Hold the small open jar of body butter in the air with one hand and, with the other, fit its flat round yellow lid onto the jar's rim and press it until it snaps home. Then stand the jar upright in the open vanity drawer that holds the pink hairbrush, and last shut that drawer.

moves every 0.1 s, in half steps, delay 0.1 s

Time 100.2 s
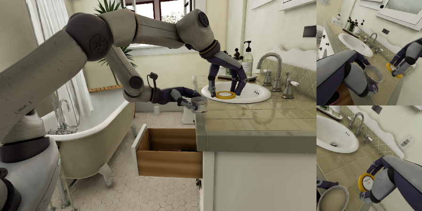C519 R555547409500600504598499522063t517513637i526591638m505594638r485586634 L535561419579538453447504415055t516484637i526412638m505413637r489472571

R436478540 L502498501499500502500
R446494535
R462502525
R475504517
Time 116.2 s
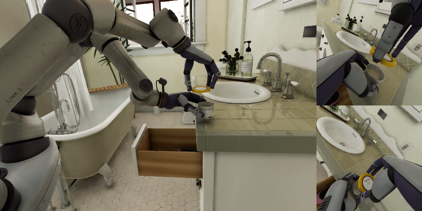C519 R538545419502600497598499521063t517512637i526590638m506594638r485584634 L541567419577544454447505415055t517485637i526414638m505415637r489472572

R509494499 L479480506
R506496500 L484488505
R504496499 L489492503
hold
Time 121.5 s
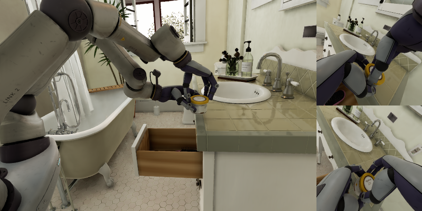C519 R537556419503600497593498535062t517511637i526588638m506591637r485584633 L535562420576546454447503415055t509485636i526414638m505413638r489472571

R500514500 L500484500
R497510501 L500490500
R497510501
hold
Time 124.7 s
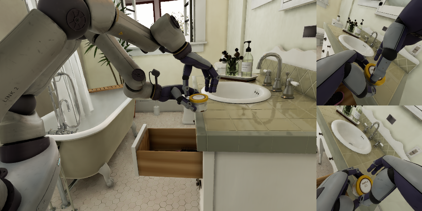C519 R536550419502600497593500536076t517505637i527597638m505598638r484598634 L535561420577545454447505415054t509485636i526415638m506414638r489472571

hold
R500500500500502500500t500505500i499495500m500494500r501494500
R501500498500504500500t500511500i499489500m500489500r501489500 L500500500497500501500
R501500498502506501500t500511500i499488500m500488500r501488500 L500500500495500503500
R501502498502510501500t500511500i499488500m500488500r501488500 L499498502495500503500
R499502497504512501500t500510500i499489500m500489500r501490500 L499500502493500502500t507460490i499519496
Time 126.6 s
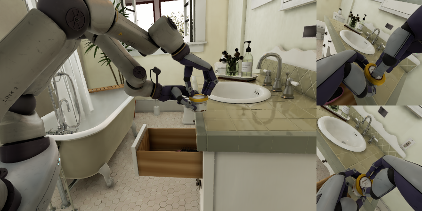C519 R536551418501600500598499520034t517526637i525576638m506577638r486578634 L535561420575543450447496415054t510485636i526415638m506414638r489472571

R500512500t500500499 L500490500
R500516500 L500486500
R500522500 L502484501
R500526500t499502500 L502482501
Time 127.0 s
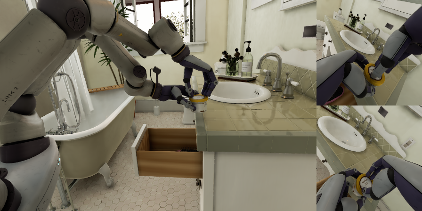C519 R536552419502600500598498520035t517525637i525576637m505576637r486578634 L535561420575543450447495415054t507485636i526415638m506414638r489472571

R498530499t500504499i500499500 L500478500t512461490i498520496m500523492
R498534499t500511498i500497499m500499500 L500474500
R498536499t501517497i500494499m500498500 L501470503
R498540499t501520496i499493499m500497500 L501468503
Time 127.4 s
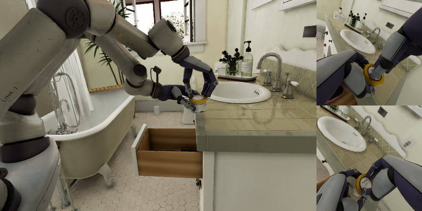C519 R537552419502600501598498520034t517524636i525574637m506575636r486578634 L535561420575544450447494415054t505484636i526415638m506413639r489472571

R498540499
R498542499t501508498i500496499m500499500 L504468501
Rt500500501i500498500m500501501
Rt500494502i500501500m500503501
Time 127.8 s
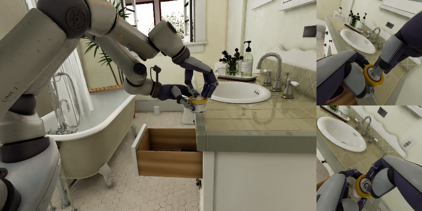C519 R537553419503600502598497520016t517540633i524572636m506572636r486578634 L535560420574544450447494415054t504484635i526415638m505413639r489472571

R494532498t500491503i500502501 L503474503
R494524498t500490503i500503501m500504502 L503480503
R496514499t499489504 L503486503
R496506499t499488503i500503501 L503494503
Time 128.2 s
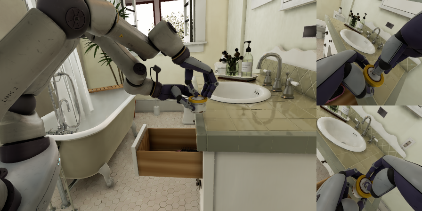C519 R537553419503600502598497520015t517540633i524572636m505572636r486578634 L535560420575544450447494415054t504485636i526415638m505414638r489472571

R496502499i500503501 L503498503
R496498499 L501504503
R498496499t500495501m500501500 L499506502
R500492500i500501500
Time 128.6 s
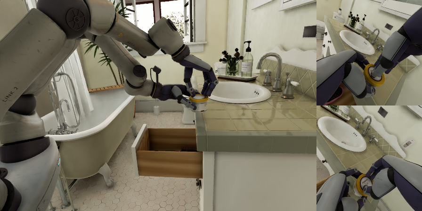C519 R536551419502600500598498521028t516530636i525575637m506576638r486578634 L536560420576543450447496415054t508486636i526415638m506415638r489472571

Lt507459490m500520494
Rt500498501i500502501m500501501
Lt504459490
Rt500499500
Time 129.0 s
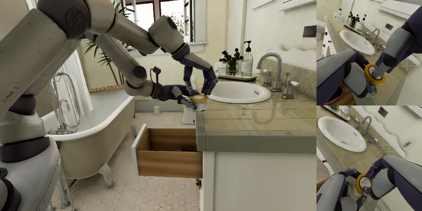C519 R536550418501600500598499520033t516527637i525576638m506576637r486578634 L536561420576543451447496415055t510486636i526415638m505415638r489472571

hold
hold
R500498500t500495500i500504500m500504500r500504500
R500496500t500490500i501509499m500510499r499510500
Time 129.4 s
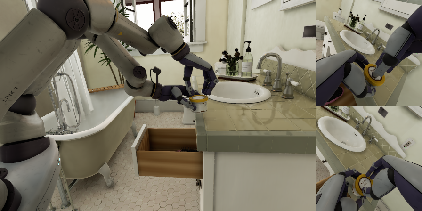C519 R536550419501600500598499520034t516526637i525577638m506577638r486578634 L536561420576543450447496415054t508486636i526415638m506415638r489472571

Rt500485500i501514499m500514499r499514500 Lt506460490i499519496m500521493
Rt500483500i502516500m500516500r499516500
Rt500485500i501514500m500514500r499514500
L500500500501500503500
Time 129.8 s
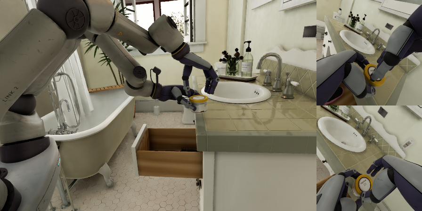C519 R536550419501600500598499520064t516511637i526592638m505592638r484593634 L536561420575543450447496415054t507485636i526415638m505415638r489472571

hold
Rr500501500 L500498500
L500498500502500501500
Lt506460490i499519496
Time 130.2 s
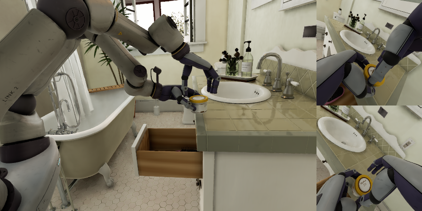C519 R536550419501600500598499520082t516502637i527600638m505601638r484601634 L536561420575544451447496415054t507485636i526415638m505415638r489472571

L500498500501500503500
hold
hold
hold
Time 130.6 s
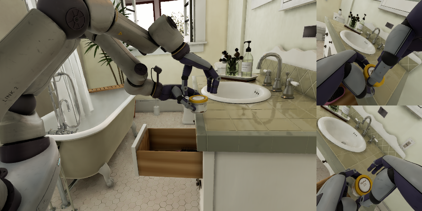C519 R536550419501600500598499520082t516502637i527600638m506601638r484601634 L536561420574546451447496415054t505485636i525416638m505414638r489472571

hold
R500502500
R497506501
R497512503502500501500
R497516503
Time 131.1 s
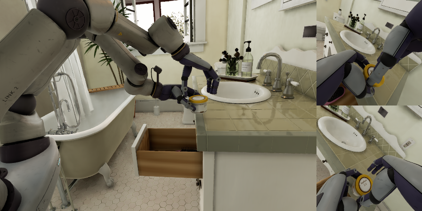C519 R536551419501600500598499520082t516502637i527600638m505601638r484601634 L536561420574546451447496415054t505485636i525416638m505414638r489472571

R497518501503500499500
R497518501t501500500 L502498501
R499518502
R500516500
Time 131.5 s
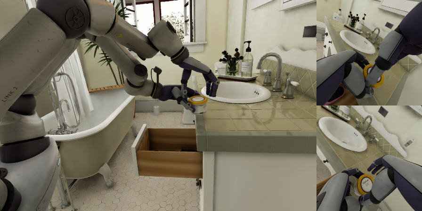C519 R536553419501600502598498520080t516504637i527600638m506601638r484601634 L536561420574545451447496415053t501485635i525416638m505414638r489472571

Rt501497500 Lt513461491i499518496m500523493
hold
R500508500t501496500
Rt501495500 Lt515461492
Rt501501500i500496500m500497500r500497500
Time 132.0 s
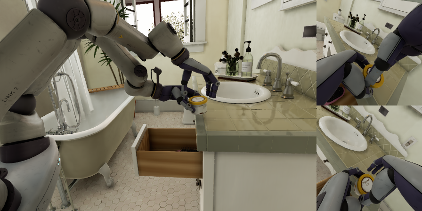C519 R536554419501600502598499520079t516505637i527600638m506601638r484601634 L536561420575545451447497415053t501485635i525417638m505414638r489472571

Rt501503500i499494500m500495500r500495500
Rt500503500m500495500
Rt500503500i499494500m500495500r500495500
Rt500503500i499495500m500495500r500495500
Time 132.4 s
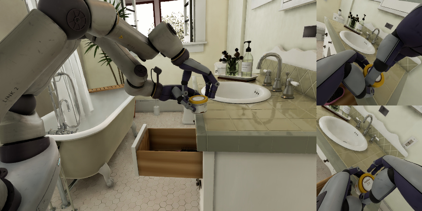C519 R536554419501600502598499520070t517509637i526595638m505596638r484597634 L536561420575545451447497415054t504486636i525416638m506415638r489472571

Rt500498500i500495500m500500501r500495500
Rt499499500i500499500r500495500
Rt500507500i500496500m500497500r500495500
Rt500516499i499492500m500494499
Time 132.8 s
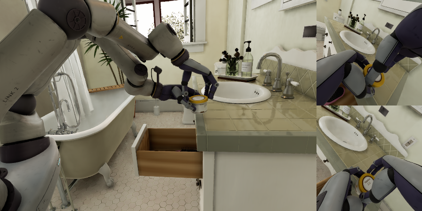C519 R536555419501600502598498520067t517510637i526591638m506596638r485591634 L536561420575545451447496415054t505486636i525416638m506415638r489472571

Rt500521497i499488499m500492498
Ri499488499
Rt500521497i499486498m500490498r500497500
Rm500490499
Rr500497499
hold
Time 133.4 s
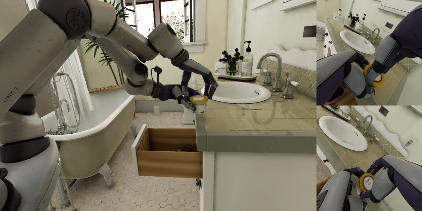C519 R536555419502600502598498520063t518513637i526590638m505594638r485587634 L536561420574546451447496415054t505486636i525417638m506415638r489472571

Lt510459490m500520493
hold
hold
R501500498
R501498498
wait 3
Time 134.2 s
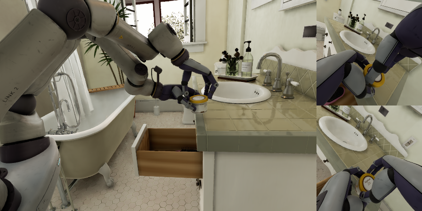C519 R536554419501600502598498520063t518513637i526589638m506594638r485587633 L536561420574546451447496415054t505486636i525416638m505415638r489472571

R500498500
R500496500
Rt499522497i499486499m500490499r500498500
Rt501519497i499486499m500490499r500498500 L499498502
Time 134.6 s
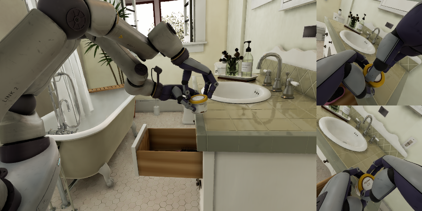C519 R536554420501600502598498520056t517518637i526587638m505592638r485585633 L536561420574546451447496415054t505486636i525417638m505415638r489472571

hold
Ri499486498r500498500
Rt500515498i499490499m500493499
R499498497t500505500i500497500m500498500r500500501
R499496497t500499500i500501500m500501500r500501500
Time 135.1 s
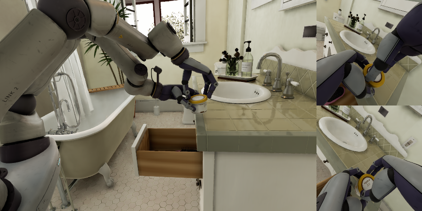C519 R536554420501600502598498520055t518517637i526587638m506591638r485584633 L536561420574546451447496415054t505486636i525417638m505415638r489472571

R501492498i500501500m500501500r500502500
R500488500t499497500i500501500m500502500r500503499 L502500501
R498488499t500496500i500501500m500502500r500503500 L506506496499500502500
R500492500t500492500i500505500m500505500r499508500 L513514487499500504500
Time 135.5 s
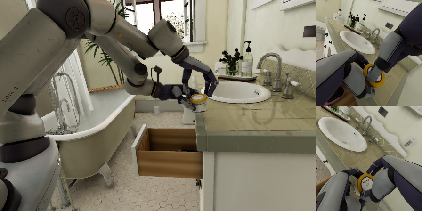C519 R536552419501600502598498520059t518516637i526589638m506593638r485586633 L536561420575545451447496415054t506486636i525416638m505415638r489472571

R505500497t499488500i501510500m500510500r499513501 L524526478499500508500
R508506494t499488500i501510500m500509500r499513500 L530532474499500510500
R515516488t500488500m500505500r499508500 L527534475t507460490
R520522485499500502500t503484499m500499499 L521530482498500506500
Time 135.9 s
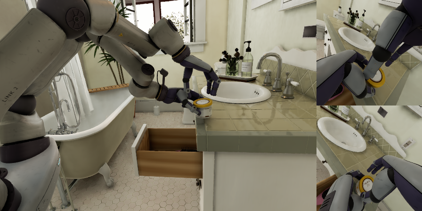C519 R537552418502600502598498520071t514513637i527598638m505602638r484599634 L540566417572549451447493415054t507486636i525416638m505415638r489472571

R523526482497500501500t504483499 L514526490
R521524482497500501500t505482499 L506518496
R515518486t504483498
R511514493
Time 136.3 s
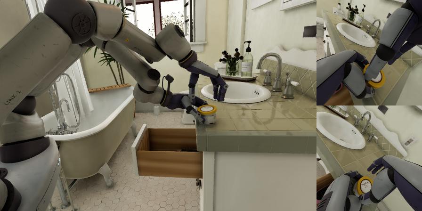C519 R542557414501600500598499521081t517503637i527601638m505601638r484602634 L543570414572549451448491415054t505486636i525416637m505415638r489472571

hold
R501506498t500494499
Rt499495499
Rt499496499
Rt498497499 Lt506469495i499513498m500516496
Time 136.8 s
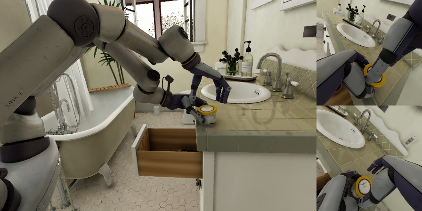C519 R544558413501600500598499521088t519497636i527601638m505601637r484602634 L543571414572549451448492415054t505486636i525416637m506415638r489472571

Rt498498499 L500504500t502489500i500504500m500505499
L500502500t500501500i500499500m500499500
Rt498499500 Lt500501500i500499500m500499500
Rt498499500 L500500500t500501500i500498500m500498500
Rt498500500 L500500500t500501500i500498500m500498500
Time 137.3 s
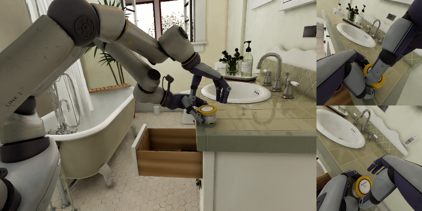C519 R544558413501600500598499521087t518498636i527601638m505601637r484602634 L543571414572549451448492415058t505489636i526415638m506413638r489472571

Rt498500500 Lt502505500i501495500m500495500r500500503
Rt498500500 L494498506t508509500i501489500m500490499r500499510
R500502500t498500500 L484496511t511513500i501485500m500486499r500499511
Rt499501500 L470494522t512512500m500490500r500498510
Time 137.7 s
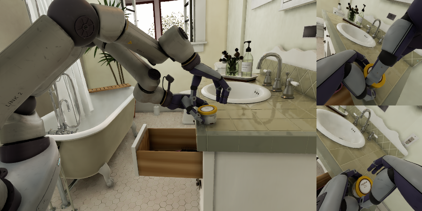C519 R543558413501600500598499521086t516499636i527601638m505601637r484602634 L543571414571550451448491415070t508494636i526408638m505407638r489472575

Rt500502500 L458494530t506504501r500498508
R500500500t501502501 L445492539t501498501
R500504500 L437490544r500499503
R502508501 L440492541t499497500
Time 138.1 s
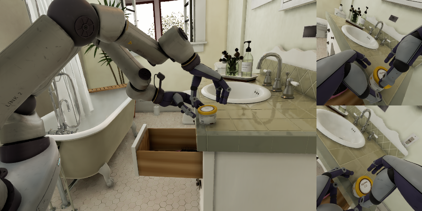C519 R543559413501600500598499521084t515501637i527601638m505601637r484602634 L534569421571550451448491415089t518503637i527397638m506397638r489470587

R502514501499500502500t501500500 L450494536
R499518502 L465496522
R499520502 L479498514r500500501
R500520500 L491498508
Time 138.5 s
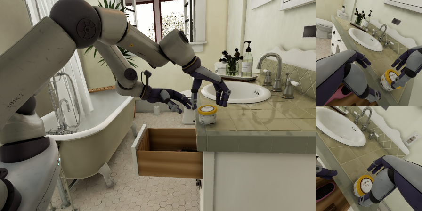C519 R543561413500600500598500521084t516501637i527601638m505601637r484602634 L523567428571550451448491415086t517500637i527397638m506397638r489470588

R500516500
R500512500 L500500500
R502508501
hold
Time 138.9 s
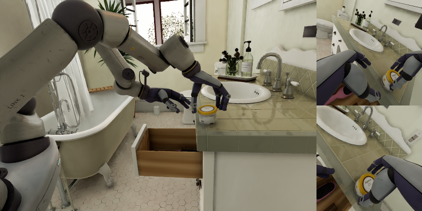C519 R544565413500600500598500521084t517501637i527601638m506601637r484602634 L522567429571550451448491415086t517500637i527397638m506397638r489470588

R500500500
hold
hold
R495494496504500489500t500504500i500496500m500495501r500495500 L501500496503500499500t500501500i500499500m500499500
R490490492507500479500 L502502494504502495500
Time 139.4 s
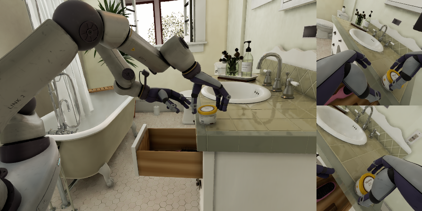C519 R544565413501600500598499520083t517501637i527601638m506601638r484602634 L522567429571550451448491415086t517500637i527397638m506397638r489470588

R489494494505500485500t500504500i500496500m500495500r500495500 L506502489505502491500
Rt500504500i500496500m500495500r500495500 L508504488506500489500
Rt500504500i500496500m500495500r500495500 L508504484506500487500
Rt500504500i500496500m500495500r500495500 L505504485506500487500
